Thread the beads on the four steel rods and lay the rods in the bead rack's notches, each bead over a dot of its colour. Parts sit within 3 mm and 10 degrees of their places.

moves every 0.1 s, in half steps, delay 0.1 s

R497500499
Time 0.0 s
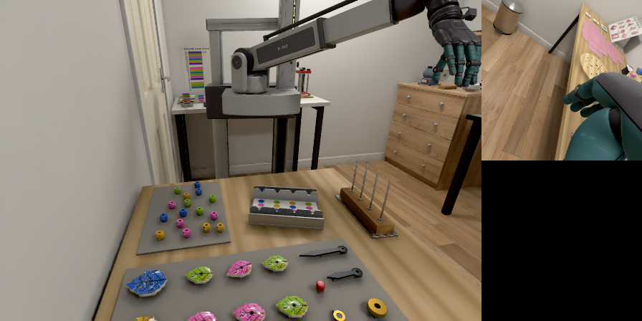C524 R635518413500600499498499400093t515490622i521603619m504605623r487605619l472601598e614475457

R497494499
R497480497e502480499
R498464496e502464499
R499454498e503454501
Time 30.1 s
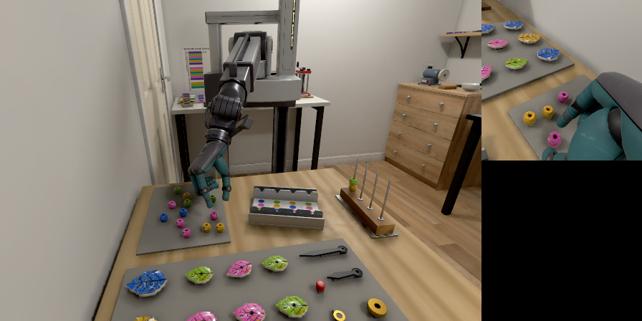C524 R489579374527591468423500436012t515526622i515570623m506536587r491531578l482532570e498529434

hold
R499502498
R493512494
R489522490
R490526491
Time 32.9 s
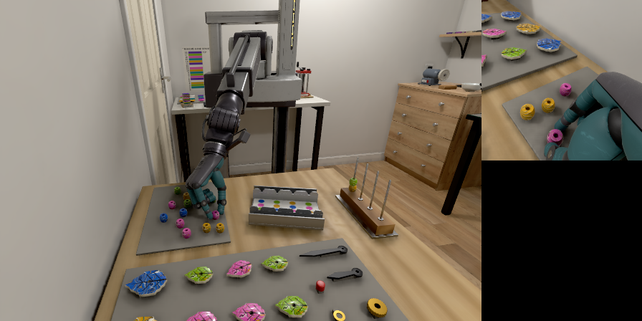C524 R487587372527591468423500436001t515532622i516561622m506536586r491531578l482532569e496536432

R502470499t501512496m500498496r500499496l502499496
R514454503502502499500t501511496m500498496r500499496l501499496
R535444505505504496500m500499496r500499496l501499496
R559444510507510495500m501499496r500499496l501499496
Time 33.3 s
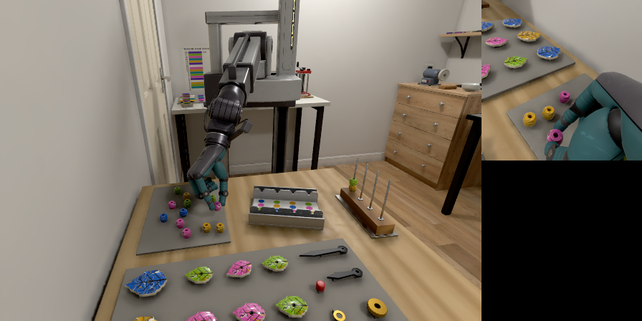C524 R490580373527591468423501437000t515533621i516561622m506533581r491530573l483530563e498531433

R577450512507514495500m501499496r500499496l501500497
R589458514507516497500m500499496r500499496
R592464517507516497500m500499496r500499496l500501498
R595466518506518498500m500499496r500500496
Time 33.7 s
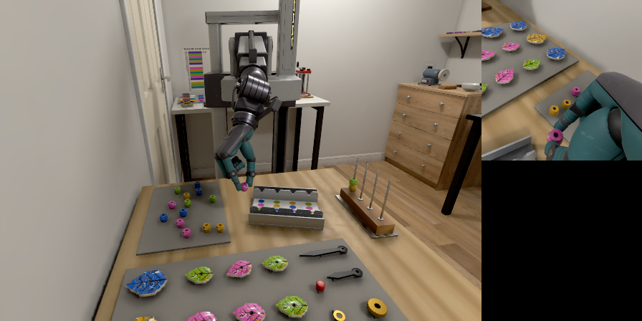C524 R507569376527592470416506446000t515533621i516561622m507532576r492529569l484530559e512520433

R595468518504520500500
R597470517503520501500m500500497r500500496l500500499
R599472516501518502500
R597472517499518503500
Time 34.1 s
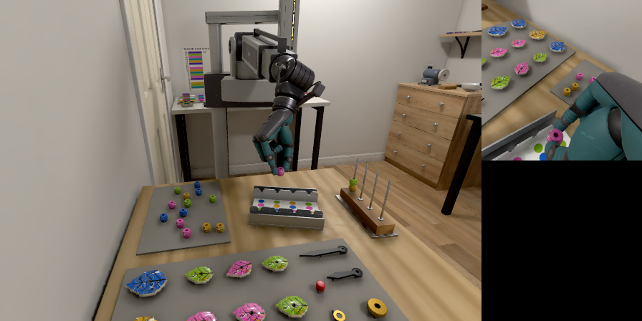C524 R528562380522592468409507459000t515533621i516561622m507532572r492528566l483531557e534513435

R597474519499520503500m500501498r500501497
R599478518497520503500
R599480516495518504500
R597484517494518502500
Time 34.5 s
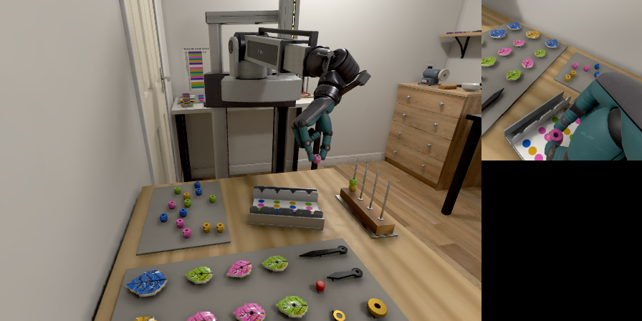C524 R550556384514592463404503473000t515533621i516561622m507533570r492529564l483531556e557509437

R595488518494516502500
R582492515496514502500
R568494512498512501500
R550498509500508500500
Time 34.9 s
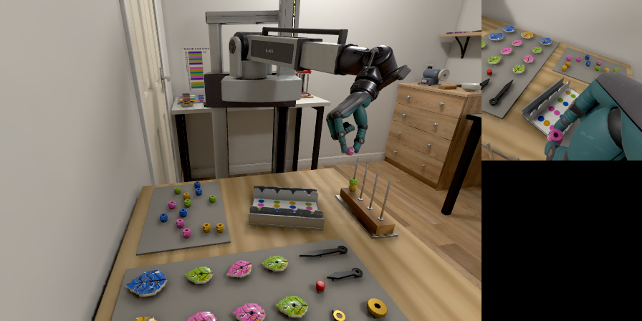C524 R569554388507590458401500485000t515533621i516561622m507533570r492529564l483531556e578508438

R533500505500504500500
R519500503500502500500
hold
hold
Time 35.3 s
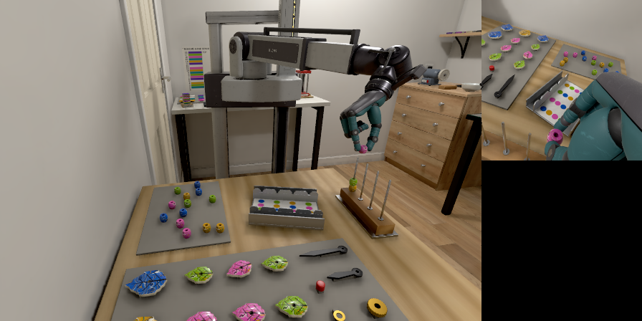C524 R576553390505590457401500488000t515533621i516561622m507533570r492529564l483531556e587508438

hold
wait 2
R497500497
hold
hold
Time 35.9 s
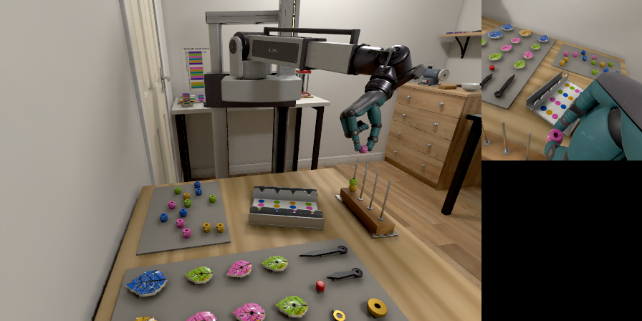C524 R576553390505590457401500488000t515533621i516561622m507533570r492529564l483531556e587508438

hold
R495506504
R491514510500502500500
R493520509
R495524504
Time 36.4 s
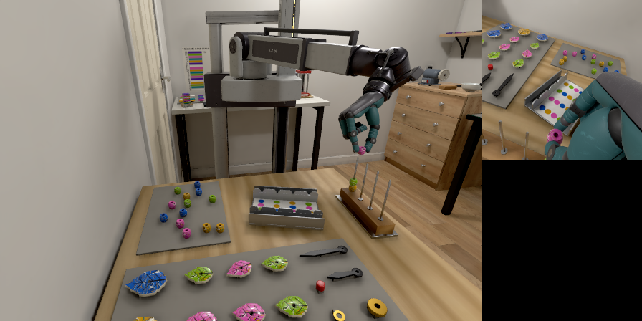C524 R575555391505590457401500489000t515533621i516561622m507533570r492529564l483531556e586510439

R497530499
R497538497
R497548499
R497552499
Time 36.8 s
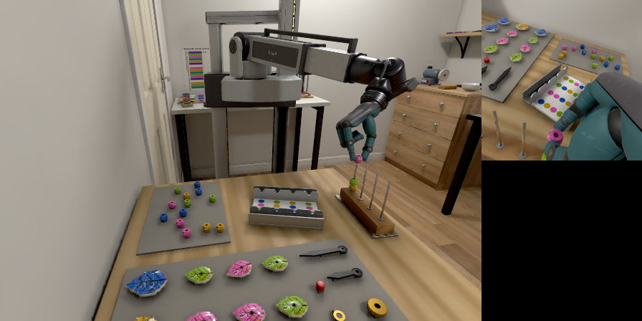C524 R575562391505590457401500489000t515533621i516561622m507533570r492529564l483531556e586515440

R497542499
R497528499
R497514499
hold
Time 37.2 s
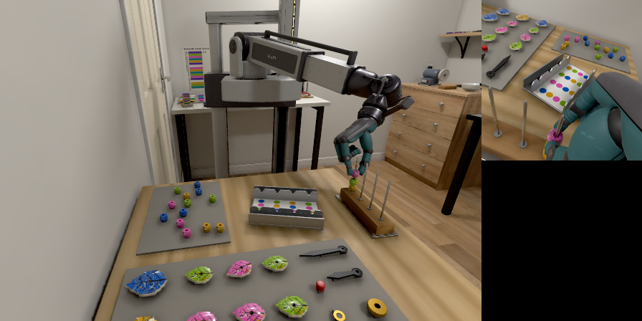C524 R575571391505590457401500489000t515533621i516561622m507533570r492529564l483531556e586523439

R499500498
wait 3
Rt500505499i501494499r500500499
Rt500499500i500499500r500500501l499500500
Ri500501500r499500500l499500500
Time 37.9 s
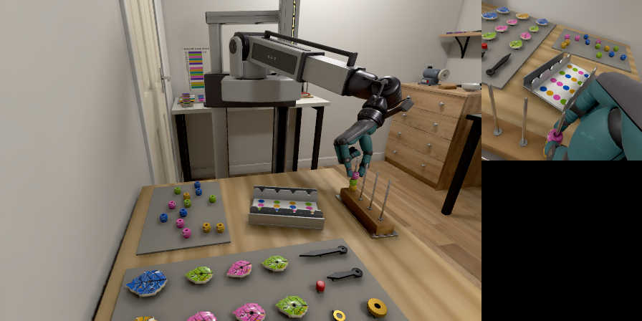C524 R575572391505590457401500489000t515533621i516561622m507533570r492529564l483531556e586524439

Rr500500499l501500500
Rt500500499i500501500r500500499l501500500
Rt500499500i500501500
Rt500496500i500504500
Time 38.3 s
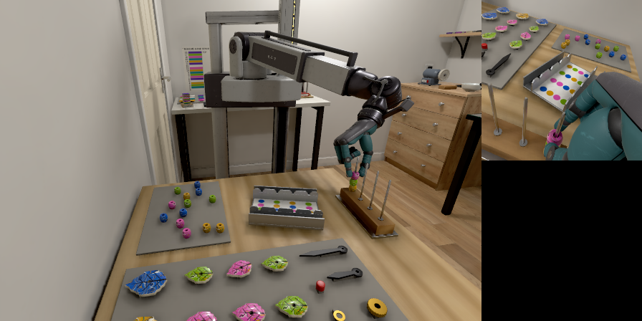C524 R575572391505590457401500489001t515531621i516563622m507533570r492529564l483531556e586524439

Rt500497500
Rt500496500i499504500m500501507r500500503l500500502
Rm500501506r500499506l500500509
Ri499502500m499502511r499501509l500500507
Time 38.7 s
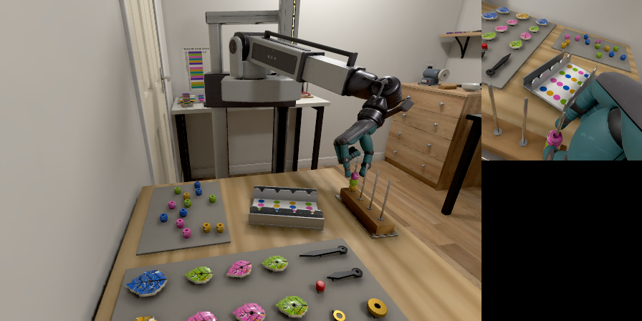C524 R575572391505590457401500489007t515528621i516566623m507533571r492529565l483531556e586524439

Ri500502500m499502506l500501509
R494494507m500503505
R488480518502498499500m500501503r500501503l500502504
R467476519505494496500m500501503r500501503l500502504
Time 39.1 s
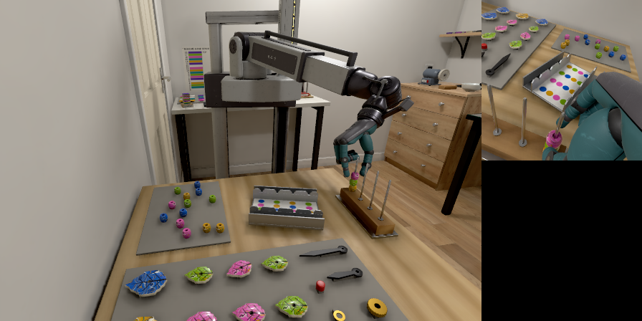C524 R575571392505590457401500489011t515526621i515569623m506535581r491530574l482531566e586523440

R438482507509488492500r500501503l500501502
R415492495513484490500m500501502l500500502
R404502485512482488500m500500502
R399508478510480489500l500500502
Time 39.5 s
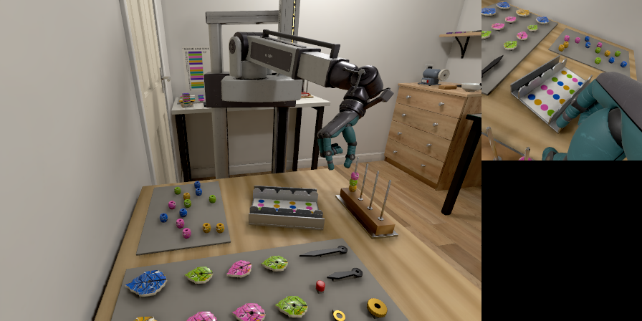C524 R563567394512592464402506481011t515526621i515569623m506536584r491531578l482532569e571517442

R397510479509480490500m500500502
R398510481505482491500
R400510480501484493500
R398512481499484494500
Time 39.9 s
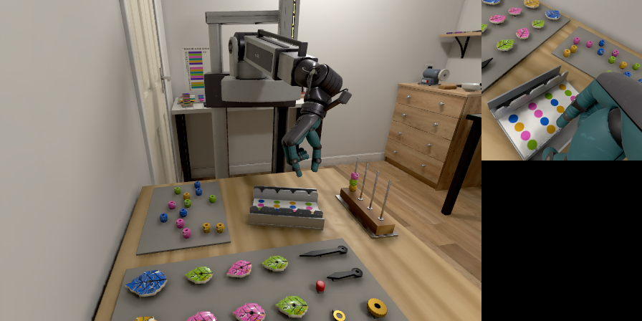C524 R542569390525593473407515468011t515526621i515569623m506536586r491531579l482532571e547516440

R398512481498484494500
R400510480495484498500
R401512482493484499500
R401514484492486501500
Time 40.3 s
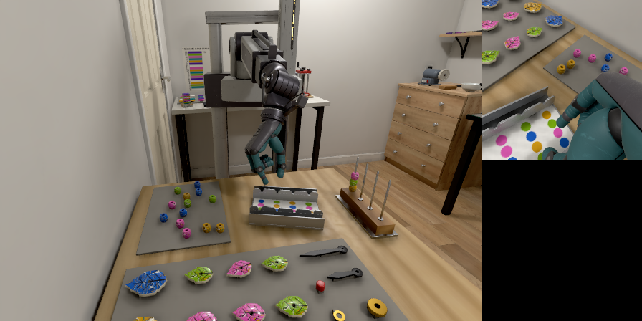C524 R520572386532591475412518456011t515526621i515569623m506536587r491531579l482532571e525518438

R401514482493488503500
R401514482491488504500
R401516484490488507500
R404516485491488508500
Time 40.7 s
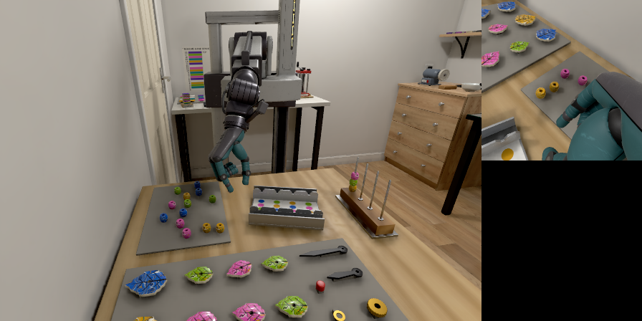C524 R498575382534590473417515445011t515526621i515569623m506536587r491531579l482532571e505522438

R410516482491488508500
R421514484491492510500
R434512489493494509500
R451510493494494507500
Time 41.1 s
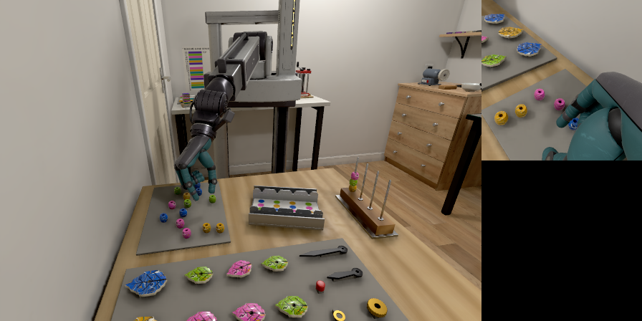C524 R478578379530590470422506438011t515526621i515569623m506536587r491531579l482532571e489527437

R467508495496496506500
R481504495
hold
hold
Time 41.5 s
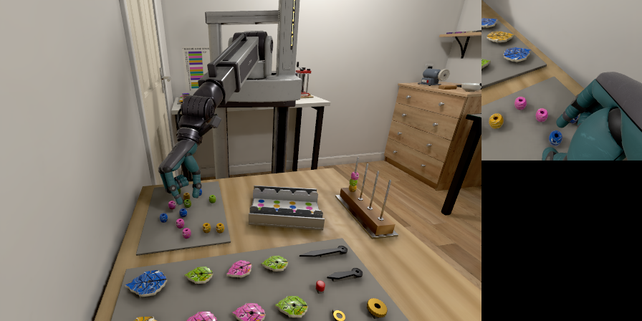C524 R470580378528591468424501435011t515526621i515569623m506536587r491531579l482532571e482530437

hold
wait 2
R502500499
hold
R502502499
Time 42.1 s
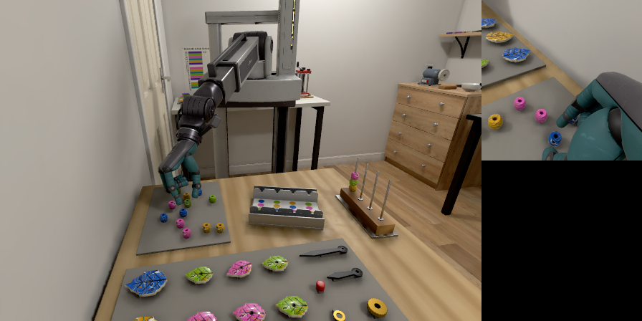C524 R470580378527591468424500435011t515526621i515569623m506536587r491531579l482532571e483529437

hold
hold
R493510494498500501500
R486522488
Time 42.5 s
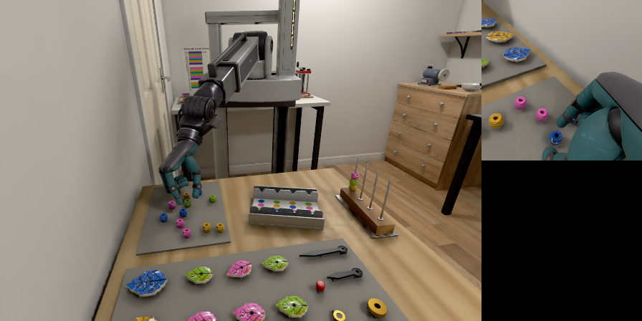C524 R471580378527591468424500435011t515526621i515569623m506536587r491531579l482532571e483530437

R486528488
R491526493
R496520495
R499516498
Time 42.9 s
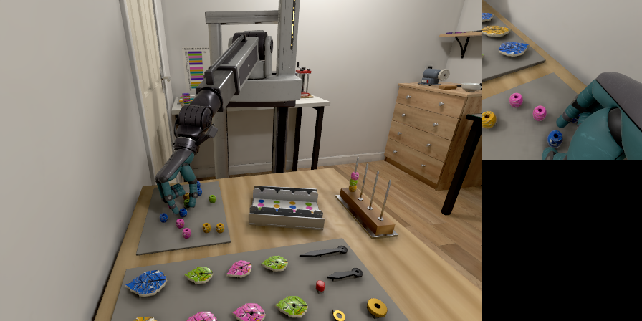C524 R468585376527591468424500435011t515526621i515569623m506536587r491531579l482532571e481534435

R500510500
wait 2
Rt500501500i500502500
Rt500504500i500499500
Rt500507501i500495500
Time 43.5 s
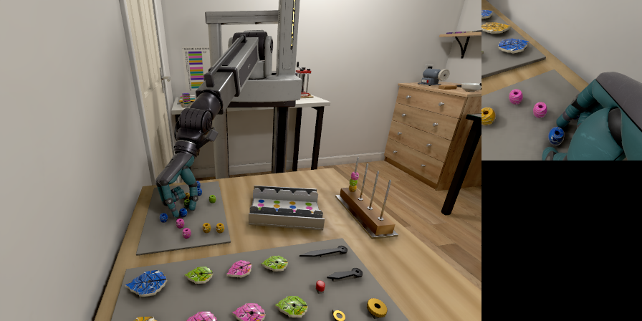C524 R468587376527591467424500435011t515527621i515570623m506536587r491531579l482532571e481536435

Rt500509501i500492500
Rt500504500i501492499
Rt500504500i500497500
Rt500502499r500500499
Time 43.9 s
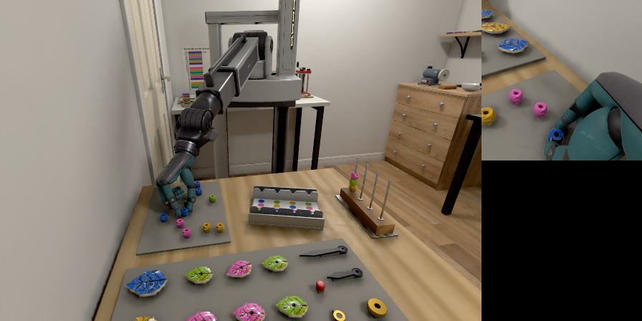C524 R468587376527591467424500435001t515533622i516563622m506536587r491531579l482532571e481536435

Rt501508497i501496499m500499498r500499497l501500498
Rt501511496i501490498m500498496r500499496l502499496
Rt501511496i502489498m500498496r500499496
R499498498t501509496m500498496r500499496l502499496
